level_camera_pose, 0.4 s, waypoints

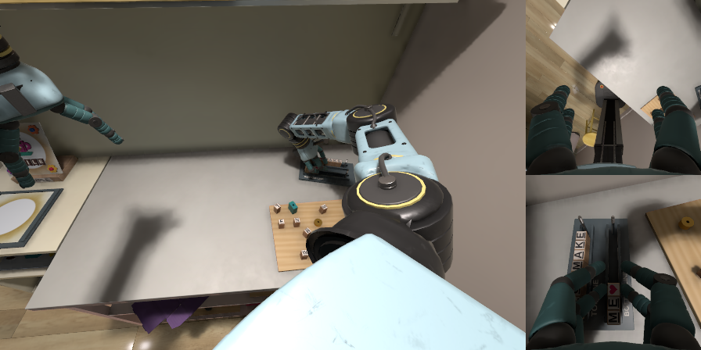R 229 598 559, 62 78 -11, -18 0 -98, 20, tips 19 -18 131, 19 18 131, -19 16 130, -19 -16 131. L -319 236 254, 0 100 0, 68 0 74, 112, tips 19 66 131, 19 -66 131, -19 -66 131, -19 66 131. Base. Camera 1461, 0 76 65, 100 0 0
R557649390562578489482500402020t500500500i500500500m500500500r500500500 L420559314500600500568500574112t500500500i500500500m500500500r500500500 B500500500

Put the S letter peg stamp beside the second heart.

R557650390561578490484500401026t500497499i500504500m500505501r500495500 L420559313500600500568500574112 B500500501
